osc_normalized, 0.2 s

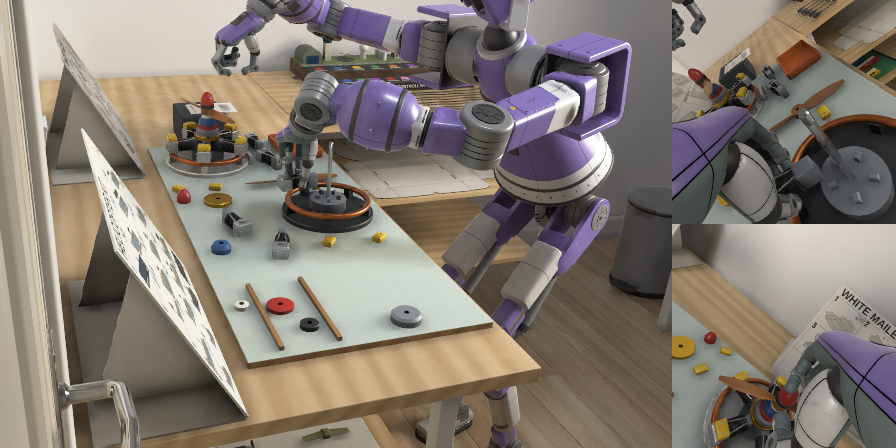R 520 -372 214, 0 1 -100, 98 -18 0, 12, tips 17 28 107, 18 66 108, 7 44 74, -10 40 66. L 558 -79 87, 1 0 -100, 27 96 0, 20, tips 15 -28 124, 23 -64 125, 5 -64 125, -11 -43 56. Base. Camera 1420 1081 675, -58 -70 -43, -79 62 6

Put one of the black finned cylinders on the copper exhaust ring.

[0.000, 0.000, 0.000, 0.000, 0.000, 0.000, 0.75, 0.000, 0.000, 0.000, 0.000, 0.000, 0.000, 0.000, 0.000, 0.000, 0.000, 0.000, 0.000, 0.006, 0.047, -0.046, 0.002, 0.000, -0.007, 0.88, 0.000, 0.000, 0.000, 0.000, 0.000, 0.000, 0.000, 0.000, 0.000, 0.000, 0.000, 0.000, 0.000, 0.000, 0.000]
